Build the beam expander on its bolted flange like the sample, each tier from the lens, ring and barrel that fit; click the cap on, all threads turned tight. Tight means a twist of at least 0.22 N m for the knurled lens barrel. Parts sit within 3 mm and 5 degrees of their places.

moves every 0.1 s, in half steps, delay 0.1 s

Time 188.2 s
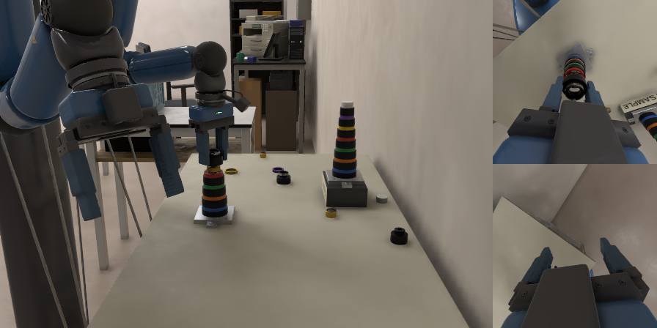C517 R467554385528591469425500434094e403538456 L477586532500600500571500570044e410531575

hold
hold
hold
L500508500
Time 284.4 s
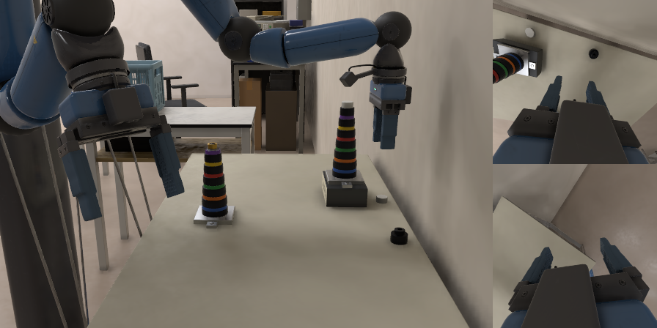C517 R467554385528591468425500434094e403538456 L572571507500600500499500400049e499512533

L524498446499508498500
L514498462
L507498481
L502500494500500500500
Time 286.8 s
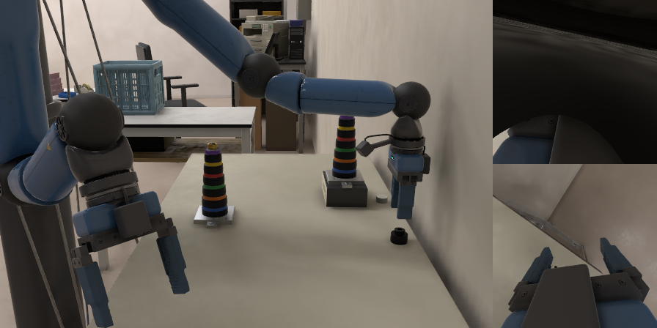C517 R467589385528591469425500434094e403571457 L577606496500600500494500400049e504538528

R500524500e505538495 L498524499e498542501
Re503522495 L500510500e498524501
hold
hold
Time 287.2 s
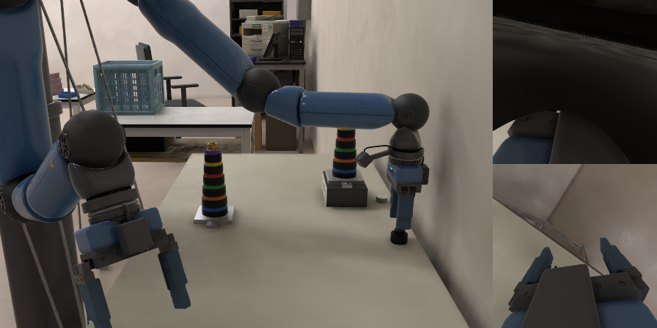C517 R467592385528591468425500434094e404576456 L577609496500600500494500400049e504544528

hold
hold
R500502500
hold
hold
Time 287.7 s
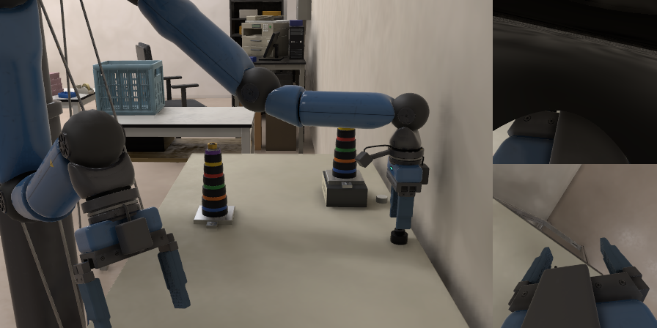C517 R467592385528591469425500434094e403576456 L577609496500600500494500400049e504543528

hold
L500516500
L500532500
L500536500
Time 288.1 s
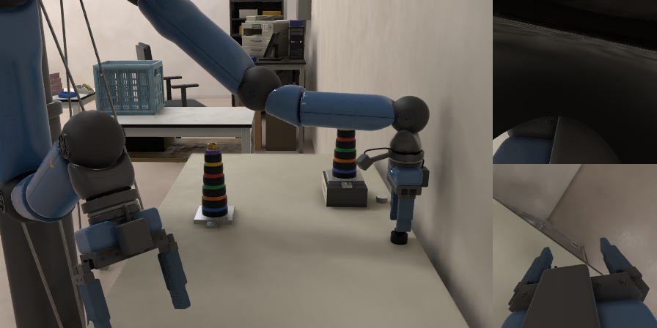C517 R467592385528591469425500434094e403576456 L577613496500600500494500400049e504543528

L500534500
L500526500
L500516500
hold
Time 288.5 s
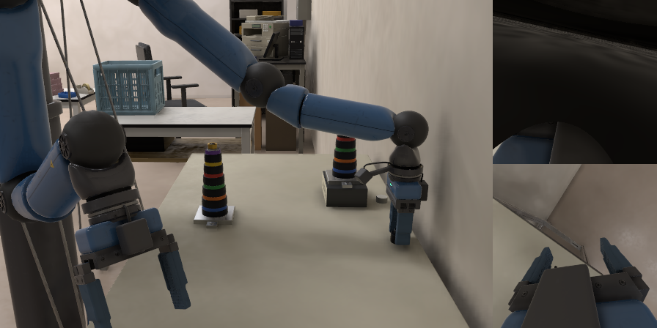C517 R467592385528591469425500434094e403576456 L577619496500600500494500400049e506540527

L499502502
L499500502500500500477
hold
hold
hold
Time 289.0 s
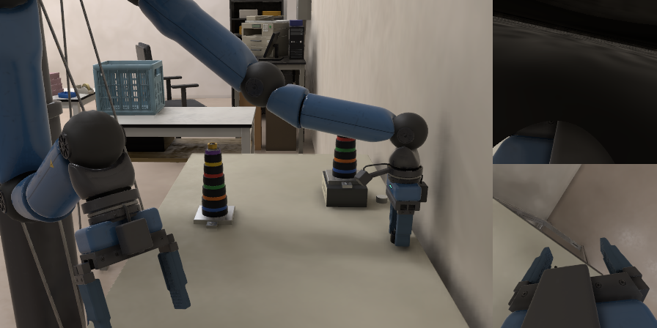C517 R467592385528591469425500434094e403576456 L577619496500600500494500400049e506541527

hold
hold
hold
hold
R498496499 L500498500
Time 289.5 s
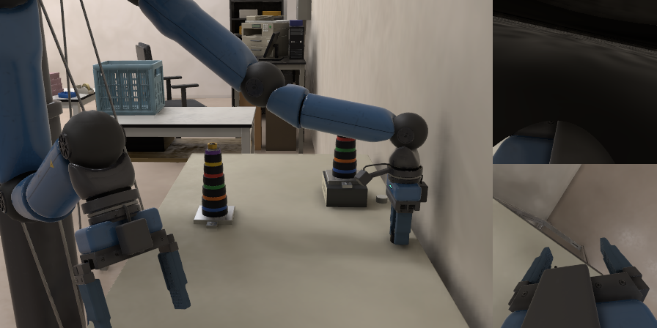C517 R467592385528591469425500434094e403576456 L577619496500600500494500400034e506541527

R498488499e500490500 L500490500500500500490e500490500
R500476500e499476502 L500476500e500476500
R499466502e499464502 L498464499e498466499
R499456502e501460498 L498454499e498464501
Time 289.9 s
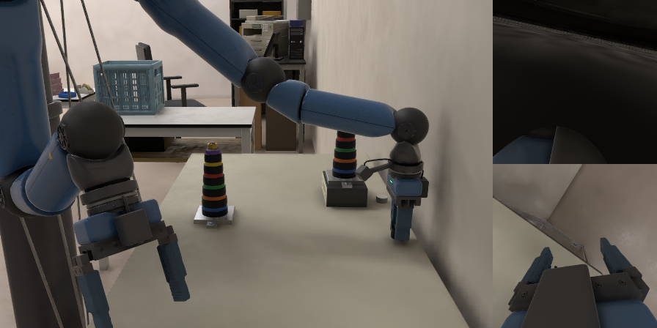C517 R467587385528591468425500434094e404572456 L577614496500600500494500400034e506536527

R499450502e503460497 L500448500e496464501
R500454500e502460499 L500454500e498464501
R500460500e500460500 L500462500e500462500
R500462500e500462500 L500460500e500462500
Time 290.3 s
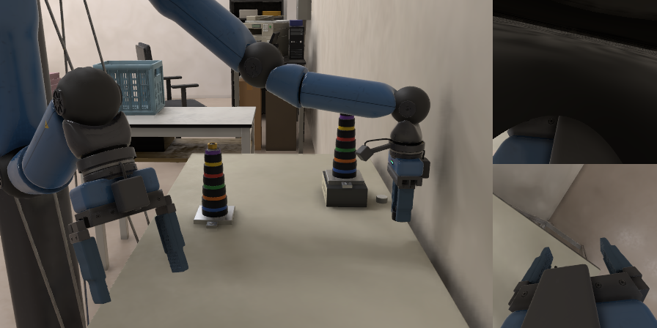C517 R467577385528591469425500434094e404563455 L577604496500600500494500400034e505528527

R500460500e500462500 L500458500e500462500
R498462499e500460500 L500462500e500462500
R498462499e500462500 L500462500e500462500
R500464500e500462500 L500462500e500462500
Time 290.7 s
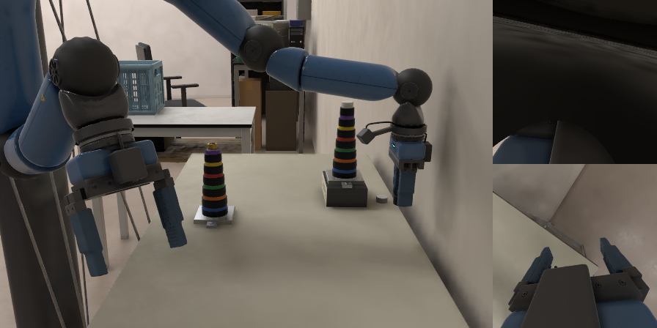C517 R466568385528591469425500434094e404554455 L577595496500600500494500400034e505519527

R500462500e500462500 L500462500e500462500
R500462500e500462500 L500462500e500462500
R500462500e499462502 L500462500e500462500
R500462500e499460502 L500462500e500462500
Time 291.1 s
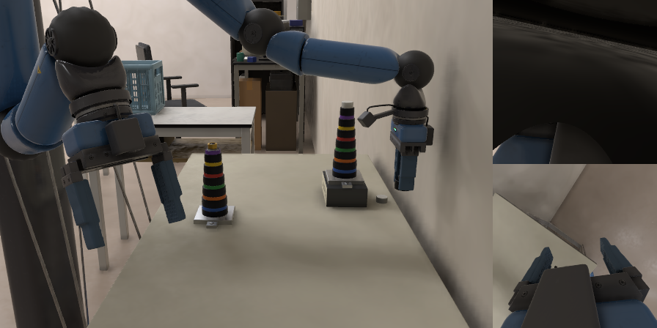C517 R467560385528591469425500434094e404546455 L577587496500600500494500400034e505511527

R500462500e499460502 L499462502e500462500
R498462499e499460502 L498460501e498462501
R498466501e497460503 L498464499e500458500
R499476502e495462505 L500476500e505456497
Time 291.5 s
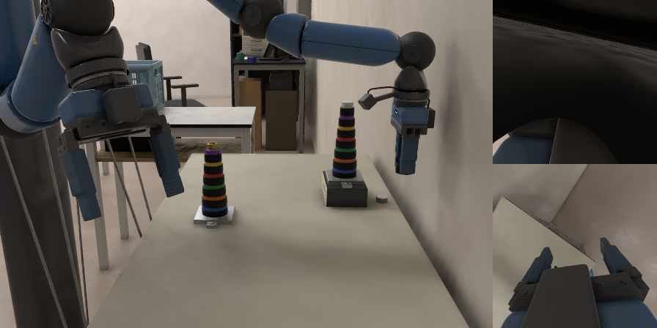C517 R466552385528591469425500434094e404537456 L577579496500600500494500400034e505502527

R500488500e497480503 L500488500e502474499
hold
hold
hold
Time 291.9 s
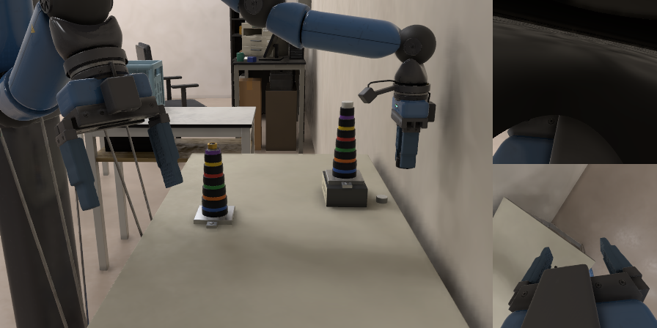C517 R466551385528591469425500434094e403534456 L577577496500600500494500400034e506499527

hold
L493484502500486500500
L482472506500470500500
L459474514500454500500
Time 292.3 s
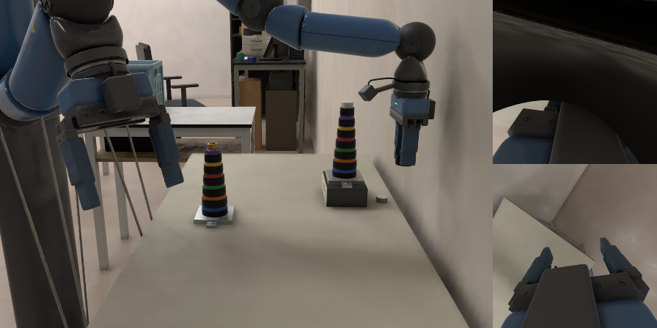C517 R467550385528591469425500434094e403534456 L575574497500600500505500400034e503503528

L436482523500440500500
L416490530500434500500
L403494532500434500500
L398498535499432502500
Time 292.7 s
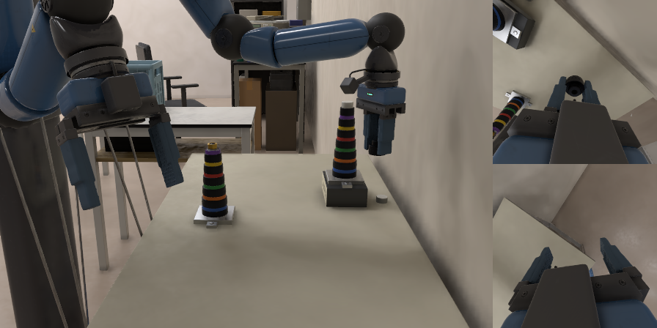C517 R467550385528591469425500434094e403534456 L558571503501600500550499414034e485520536

L398500535499432502500
L398500533501432502500
L398500533501432502500
L400500536499432502500
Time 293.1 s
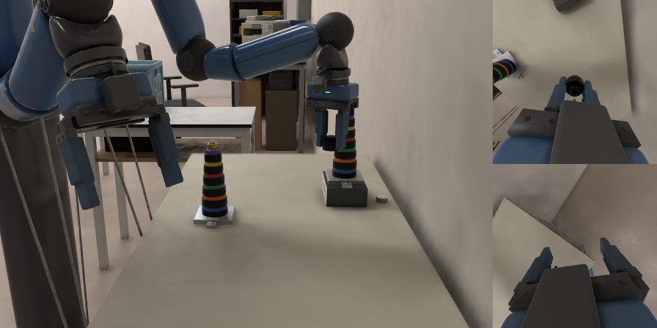C517 R467550385528591469425500434094e403534456 L536571510501600500587499450034e465530544

L398500535499432502500
L398500535500432500500
L398500535502432501500
L398500533499432502500
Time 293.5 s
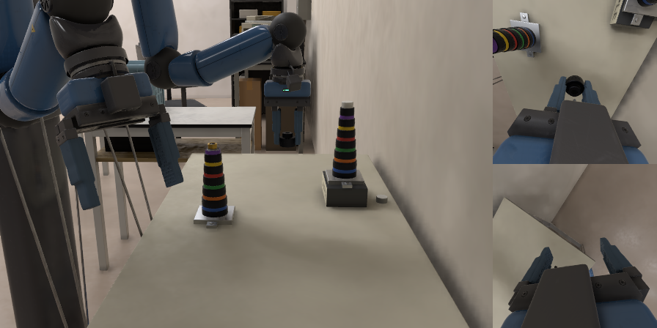C517 R467550385528591469425500434094e403534456 L513571519501600500600499501034e444534554

L400500534499434502500
L400500534499434502500
L402500534500434500500
L411500531500440500500
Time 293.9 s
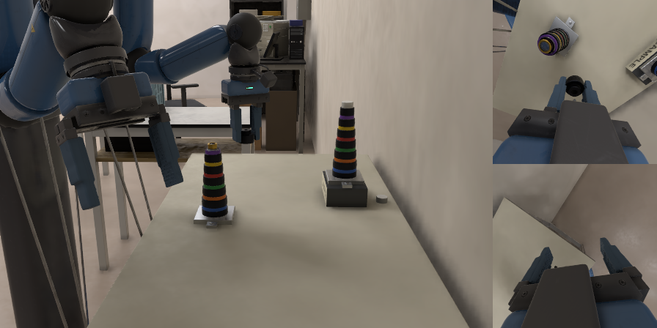C517 R467550385528591469425500434094e403534456 L491571527501600500587499550034e424533565

L423502525499450502500
L444504518499468502500
L463506513502486501500
L482504506
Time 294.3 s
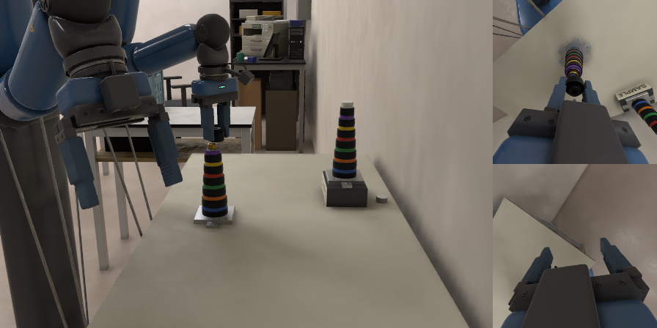C517 R466550385528591469425500434094e403534456 L478572531501600500571500571034e412528574

L493502502499500502500
hold
L500500500500500500500
hold
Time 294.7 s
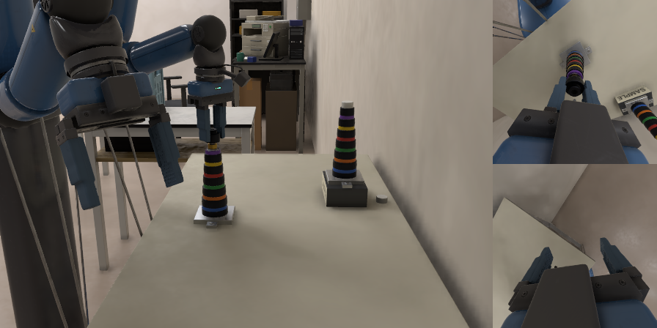C517 R467550385528591469425500434094e403534456 L477572531500600500571500571034e411528575

hold
hold
L500508500
L500516500
L500516500
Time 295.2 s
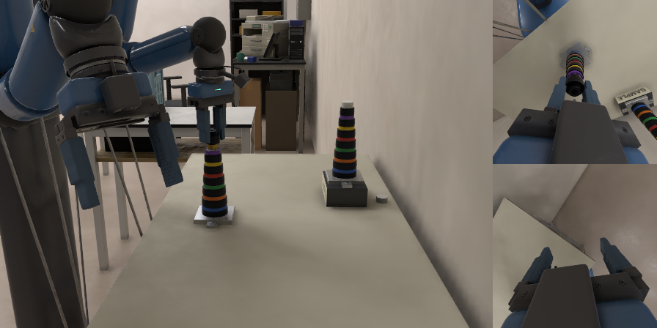C517 R466550385528591469425500434094e403534456 L477574532500600500571500571034e411528575

L502512499
L500508500
L500506500
hold
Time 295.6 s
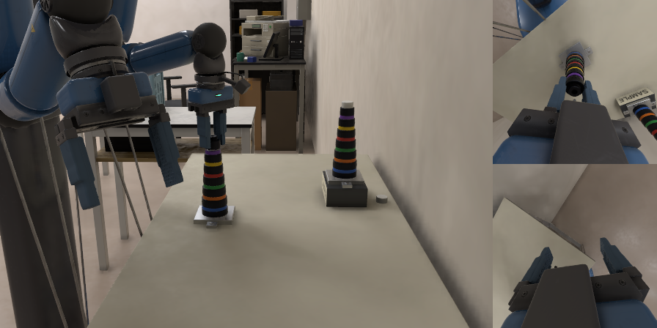C517 R466550385528591469425500434094e403534456 L477576531500600500571500571034e411528575

hold
L500502500500546500500
L500502500500592500500
L500502500500608500500
L500502500500610500500
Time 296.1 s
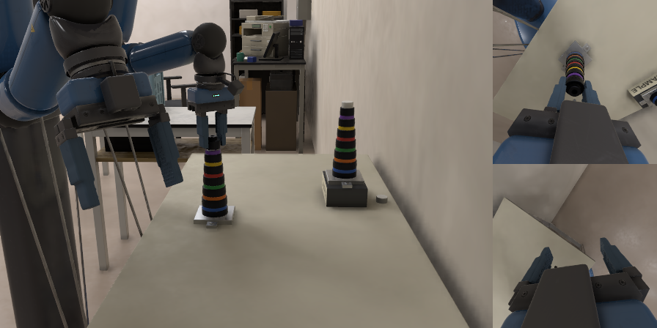C517 R466550385528591469425500434094e403534456 L477576531500600500594500533034e411528575

L500502500500610500500
L500502500500610500500
L500502500500610500500
L500502500500610500500
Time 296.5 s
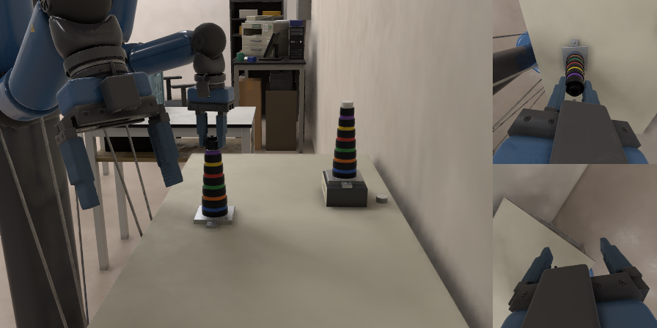C517 R466550385528591469425500434094e403534456 L477576531500600500588500452034e411528575

L500502500500610500500
L500502500500610500500
L500502500500610500500
L500502500500610500500
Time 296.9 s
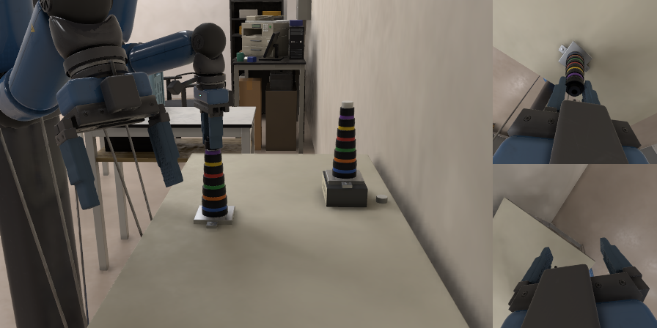C517 R466550385528591469425500434094e403534456 L477576531500600500523500403034e411528575

L500502500500610500500
L500502500500610500500
L500502500500610500500
L500502500500610500500
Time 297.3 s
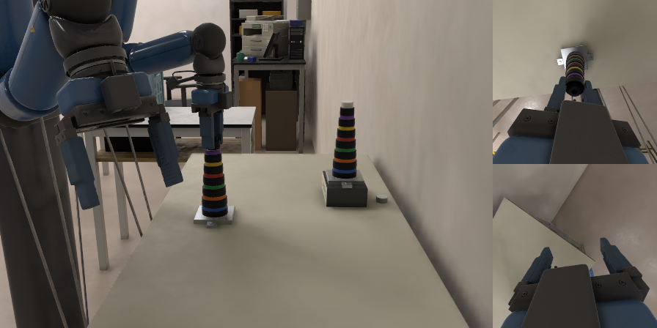C517 R466550385528591469425500434094e403534456 L477576531500600500443500418034e411528575

L500502500500610500500
L500502500500610500500
L500502500500610500500
L500502500500610500500
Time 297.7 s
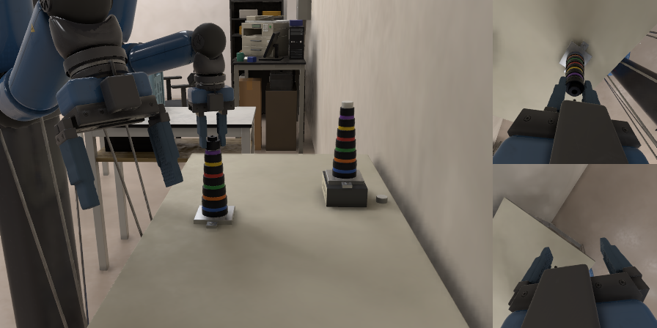C517 R466550385528591469425500434094e403534456 L477576531500600500401500487034e411528575

L500500500500610500500
L500500500500610500500
L500500500500610500500
L500500500500610500500
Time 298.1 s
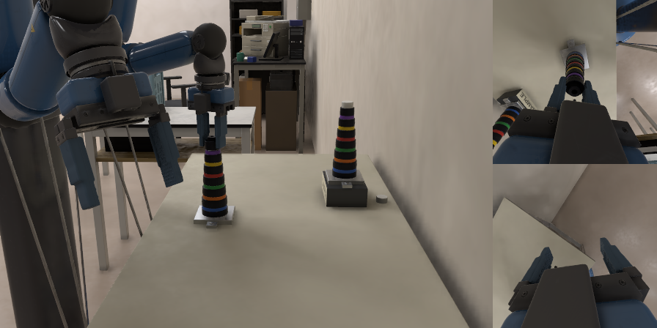C517 R466550385528591469425500434094e403534456 L477576531500600500424500566034e411528575

L500500500500608500500
L500500500500608500500
L500500500500608500500
L500500500500602500500
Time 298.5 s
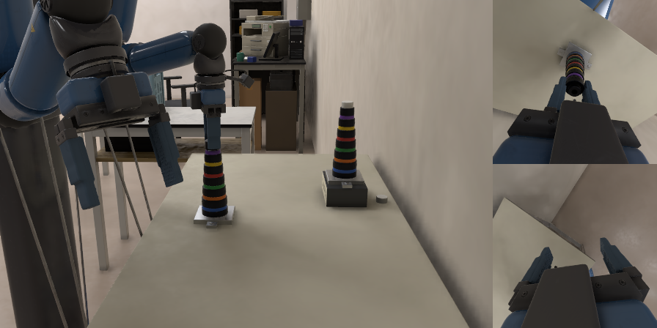C517 R466550385528591469425500434094e403534456 L477576531500600500498500600034e411528575

L500500500500564500500
hold
hold
hold
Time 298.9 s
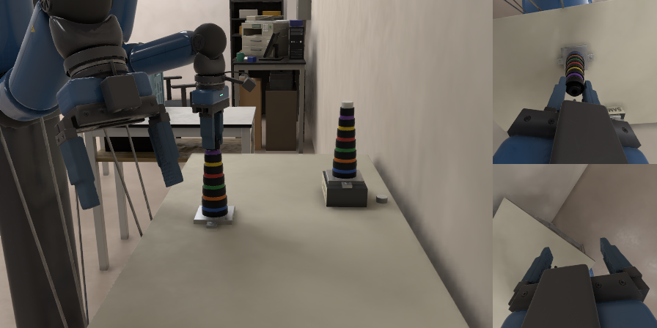C517 R466550385528591469425500434094e403534456 L477576531500600500536500593034e411528575

L500500500500500500510
L500500500500500500508
hold
hold
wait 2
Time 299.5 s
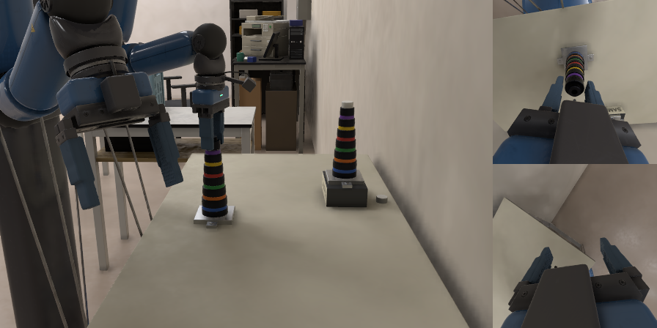C517 R466550385528591469425500434094e403534456 L477576531500600500536500593042e411528575

L500500500500476500500
L500500500500432500500
L500500500500402500500
L500500500500392500500
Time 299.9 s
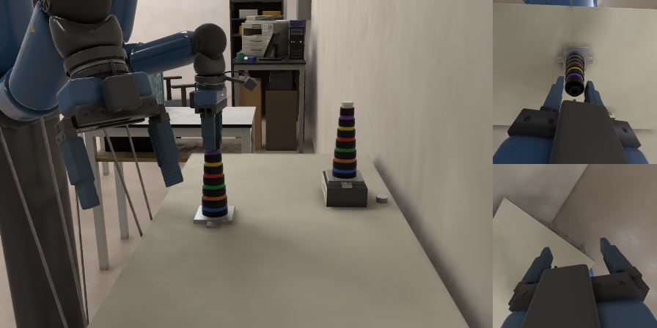C517 R466550385528591469425500434094e403534456 L477576531500600500502500600042e411528575

L500500500500390500500
L500500500500390500500
L500498500500392500500
L500498500500392500500
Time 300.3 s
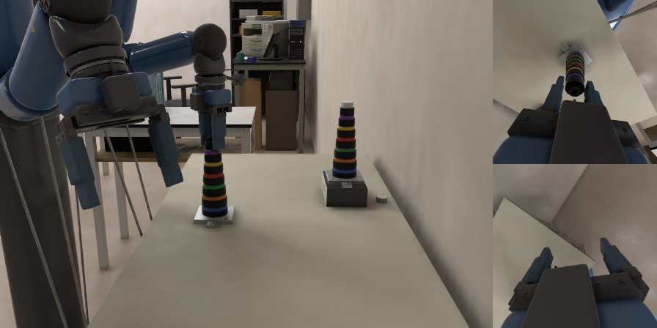C517 R466550385528591469425500434094e403534456 L477576531500600500427500568042e411528575

L500500500500392500500
L498500499500392500500
L498500499500392500500
L500500500500390500500
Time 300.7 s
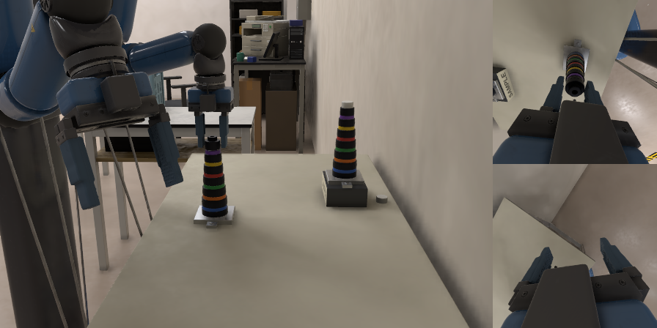C517 R466550385528591469425500434094e403534456 L477576531500600500400500491042e411528575

L500500500500390500500
L500500500499392502500
L500500500499392502500
L500498500500392500500
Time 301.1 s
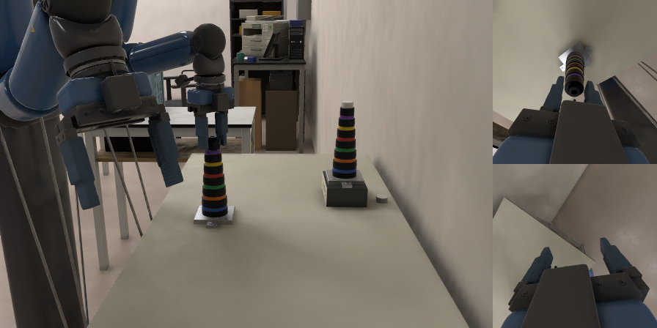C517 R466550385528591469425500434094e403534456 L477576531500600500440500420042e411528575

L500498500500392500500
L500500500500392500500
L500500500500392500500
L500500500500392500500
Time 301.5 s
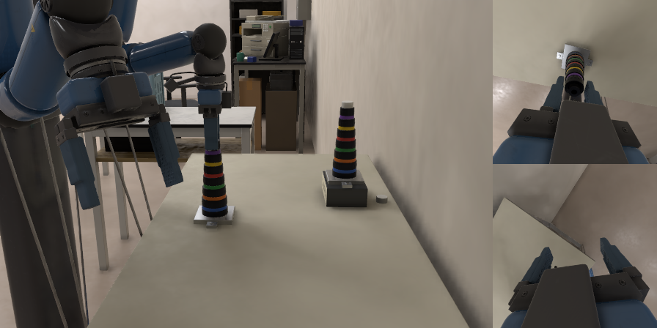C517 R466550385528591469425500434094e403534456 L477576531500600500519500402042e411528575

L500500500500390500500
L500500500500390500500
L500500500500392500500
L500500500500392500500
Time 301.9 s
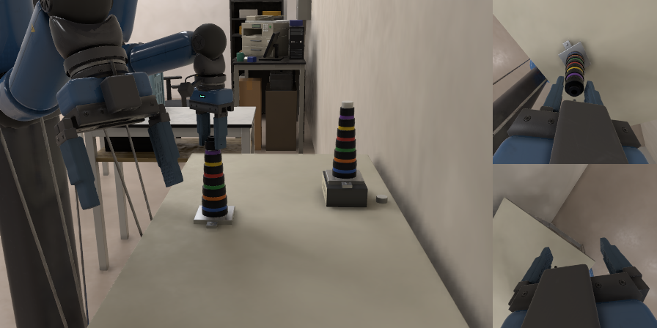C517 R466550385528591469425500434094e403534456 L477576531500600500586500449042e411528575

L500498500500392500500
L500498500501392498500
L500500500501392498500
L500500500500392500500
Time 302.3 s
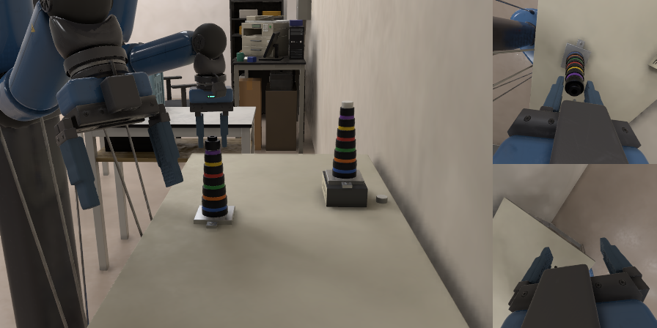C517 R466550385528591469425500434094e403534456 L477576531500600500596500529042e411528575

L500500500500416500500
L500500500500460500500
hold
hold
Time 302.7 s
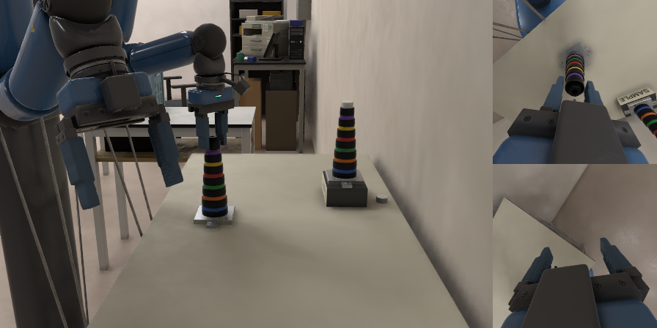C517 R466550385528591469425500434094e403534456 L477576531500600500571500571042e411528575

L500500500500500500484
hold
hold
hold
hold
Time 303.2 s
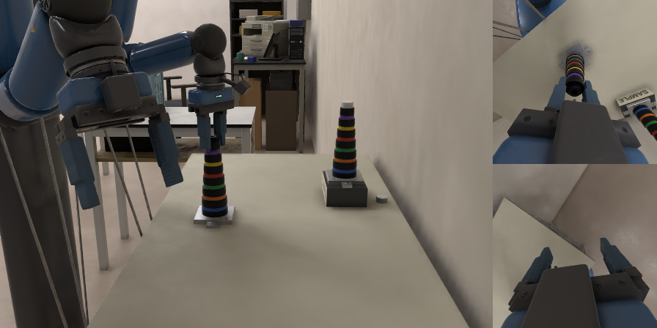C517 R466550385528591469425500434094e403534456 L477576531500600500571500571033e411528575

hold
hold
L500498500500500500490
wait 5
L500498500500548500500
L500498500500594500500
L500498500500608500500
L500498500500608500500
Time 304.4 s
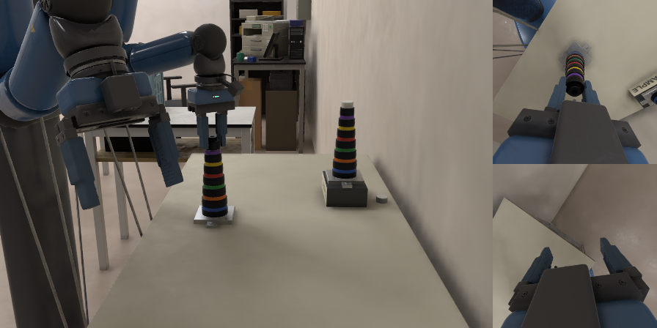C517 R466550385528591469425500434094e403534456 L477576531500600500595500532033e411528575

L500498500500608500500
L500498500500608500500
L500498500500608500500
L500498500500608500500
